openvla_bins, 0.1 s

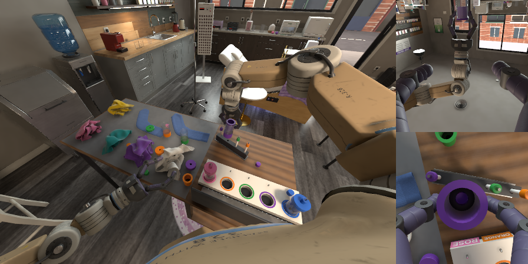R 172 -40 706, 17 48 86, 81 43 -40, 43, tips 0 -30 145, 0 30 146. L -118 126 486, 73 -48 48, -68 -53 51, 69, tips 0 43 146, 0 -42 147. Base. Head -22 46. Camera 1512, 1 -70 -71

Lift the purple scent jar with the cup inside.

112 132 114 128 128 128 57 128 128 128 128 128 128 128 128 128 128 128 128 141 128 128 128 128 128 128 128 128 128 128 128
